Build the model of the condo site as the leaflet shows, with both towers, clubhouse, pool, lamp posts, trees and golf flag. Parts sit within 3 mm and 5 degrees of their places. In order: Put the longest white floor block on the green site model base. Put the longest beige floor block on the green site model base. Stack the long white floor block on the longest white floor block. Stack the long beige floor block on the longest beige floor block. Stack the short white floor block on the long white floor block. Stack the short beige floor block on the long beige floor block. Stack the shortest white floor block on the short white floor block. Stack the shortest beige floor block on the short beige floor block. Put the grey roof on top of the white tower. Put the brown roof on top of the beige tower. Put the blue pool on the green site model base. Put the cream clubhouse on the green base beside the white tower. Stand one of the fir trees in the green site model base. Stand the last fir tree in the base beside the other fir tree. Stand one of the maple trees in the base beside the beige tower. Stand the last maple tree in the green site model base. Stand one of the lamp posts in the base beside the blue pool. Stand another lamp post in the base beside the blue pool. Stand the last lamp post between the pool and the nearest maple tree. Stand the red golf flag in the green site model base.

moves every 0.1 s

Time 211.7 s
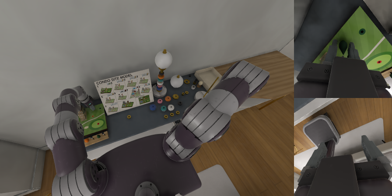C556 R576684314500600500600500508094e570557308 L388706366503600500576498436031e412607317

hold
hold
hold
hold
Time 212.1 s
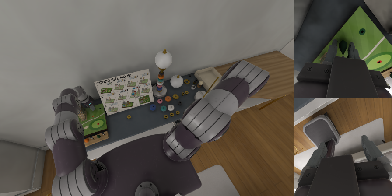C556 R576684314500600500600500508094e570557308 L388706366503600500576498436031e412608317

hold
hold
hold
L500479499
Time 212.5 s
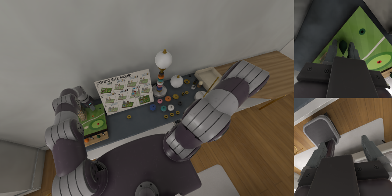C556 R576684314500600500600500508094e570557308 L388706366503600499576498436031e412608317

L501460497501500500500
L505452489
L510457477502500498500
L517475462503499497500
